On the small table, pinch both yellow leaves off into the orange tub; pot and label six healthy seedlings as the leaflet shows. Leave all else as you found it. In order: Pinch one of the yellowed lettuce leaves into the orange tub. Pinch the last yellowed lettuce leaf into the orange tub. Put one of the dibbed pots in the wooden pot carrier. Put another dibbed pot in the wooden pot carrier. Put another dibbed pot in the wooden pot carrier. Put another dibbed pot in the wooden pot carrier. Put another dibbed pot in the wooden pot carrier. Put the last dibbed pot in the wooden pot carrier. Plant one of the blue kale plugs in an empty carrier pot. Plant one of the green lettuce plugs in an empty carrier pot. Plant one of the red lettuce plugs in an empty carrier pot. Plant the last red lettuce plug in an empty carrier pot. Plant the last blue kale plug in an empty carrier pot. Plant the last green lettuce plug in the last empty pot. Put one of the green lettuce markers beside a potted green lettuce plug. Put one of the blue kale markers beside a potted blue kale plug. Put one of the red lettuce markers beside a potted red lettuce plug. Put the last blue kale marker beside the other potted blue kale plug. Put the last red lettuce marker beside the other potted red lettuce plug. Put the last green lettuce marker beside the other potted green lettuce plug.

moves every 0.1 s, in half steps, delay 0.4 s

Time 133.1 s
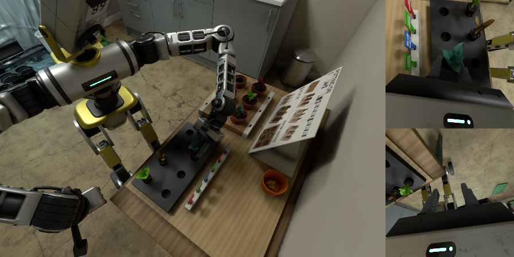C554 R424648287480594528419500441054e365581284 L500665345451577458435500576035e526601437

L549470594501492502500
L550468591500490500500
L550468591502488499500
L550466591502486499500
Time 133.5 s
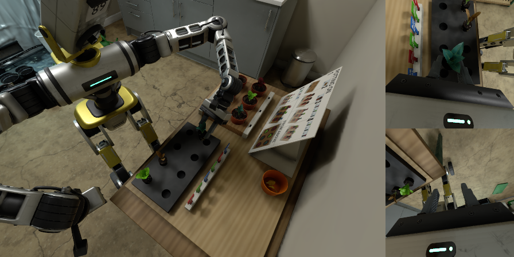C554 R424648287480594528419500441054e365581284 L509657363454576455430500572035e520604458

L550464591502482499500
L551462590500478500500e449540548
L551464590501476502500
L552476592501478502500
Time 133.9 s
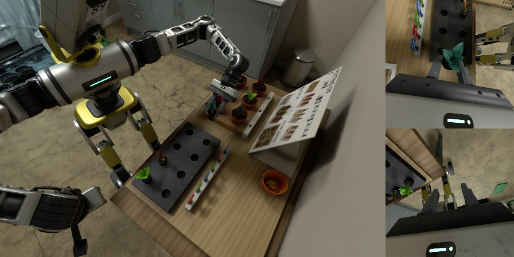C554 R424648287480594528419500441054e365581284 L519650383458576451424501565035e508610474

L553492594502478499500
L553510594502478499500e464524522
L551526593503480501500
L549546585500484500500
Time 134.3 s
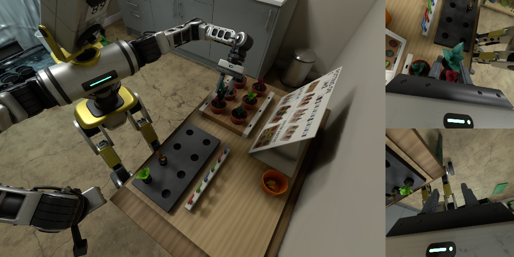C554 R424648287480594528419500441054e365581284 L530642404467576444414500551035e498618483

L542558573500488500500
L526558547502492499500
L511548521e492510502
L503526505
